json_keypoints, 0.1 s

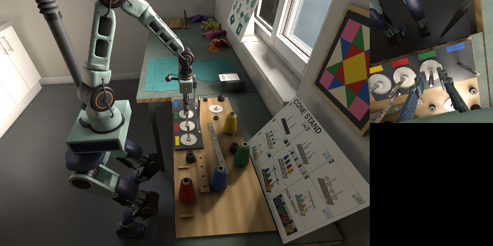R 386 140 66, -1 0 -100, 0 100 0, 37. Base. Camera 352 -696 727, 2 74 -67, 100 -6 -3
{"arm": {"points": [387.9, 139.5, 185.9, 386.1, 111.4, 65.8, 386.2, 168.1, 66.0]}, "base": [0.0, 0.0, 0.000]}

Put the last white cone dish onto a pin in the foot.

{"arm": {"points": [389.1, 138.7, 227.9, 387.1, 110.6, 107.8, 387.2, 167.3, 108.0]}, "base": [-0.1, 0.1, 0.000]}
